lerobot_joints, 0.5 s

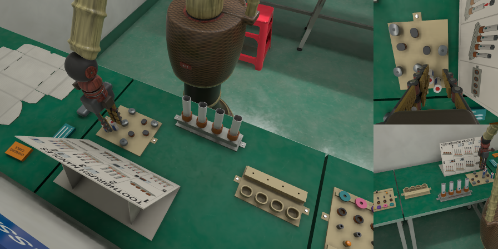R joints 6 29 36 79 1 36 -99, 640 -61 91, 0 0 -100, 100 4 0, 31. Torso joints 298. Base. Camera 895 424 787, -47 -29 -84, -50 86 -2
{"j1.pos": 5.9, "j2.pos": 29.1, "j3.pos": 36.0, "j4.pos": 78.5, "j5.pos": 0.6, "j6.pos": 36.1, "j7.pos": -98.7, "grip.pos": 23, "t1.pos": 297.9, "forward.pos": 0.0, "left.pos": 0.0, "turn_left.pos": 0.0}

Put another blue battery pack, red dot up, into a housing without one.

{"j1.pos": 8.3, "j2.pos": 29.4, "j3.pos": 37.2, "j4.pos": 79.4, "j5.pos": 0.1, "j6.pos": 34.3, "j7.pos": -97.4, "grip.pos": 23, "t1.pos": 297.9, "forward.pos": 0.1, "left.pos": 0.2, "turn_left.pos": 0.0}
